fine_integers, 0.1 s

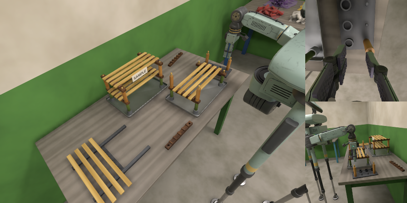R 605 -355 917, 0 1 -100, 19 -98 -1, 35. Base. Camera 99 607 1552, 58 -36 -73, -61 -78 -10
60518,-35486,91655,-31187,-2986,-31,3486,0,0,0

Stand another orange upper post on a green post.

60199,-38293,90917,-31281,-2663,-25,3485,-18,-14,0
